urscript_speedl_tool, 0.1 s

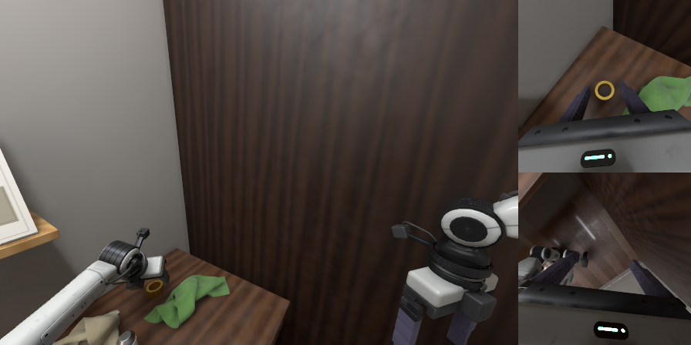R 313 398 252, 0 100 0, 97 0 25, 128. L -352 507 516, -12 82 56, 98 0 21, 70. Base. Head -14 14. Camera 1356, 0 25 97, 100 0 0

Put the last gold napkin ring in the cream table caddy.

speedl(in_tool([0.000, 0.000, 0.000, 0.00, 0.00, 0.00]), a=5) # right
rq_move(0) # right
speedl(in_tool([-0.035, -0.002, 0.067, 0.00, 0.00, 0.00]), a=5) # left
rq_move(118) # left
set_base([0.000, 0.000, 0.00])
set_head([0.00, 0.00])
